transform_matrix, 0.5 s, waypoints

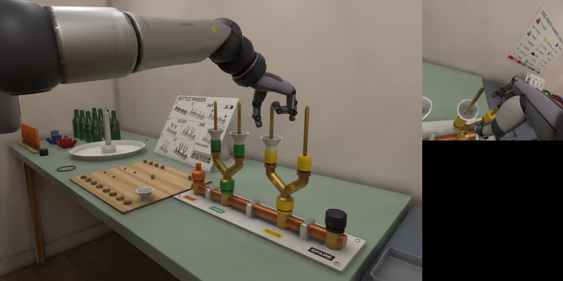R 485 -459 242, 32 16 -93, 77 -61 16, 39, tips 12 4 104, 12 74 105, 6 37 62, -8 34 55. Base. Camera -16 -775 318, 69 70 -20, 71 -71 -1
matrix: 0.547 0.773 0.321 0.485 0.773 -0.614 0.159 -0.459 0.320 0.161 -0.933 0.242; gripper: 0.039; thumb: 0.012 0.004 0.104; index: 0.012 0.074 0.105; middle: 0.006 0.037 0.062; ring: -0.008 0.034 0.055
base: 0.000 0.000 0.000

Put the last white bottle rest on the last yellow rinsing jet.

matrix: 0.313 0.913 0.262 0.412 0.894 -0.376 0.245 -0.379 0.322 0.158 -0.934 0.221; gripper: 0.038; index: 0.013 0.075 0.105
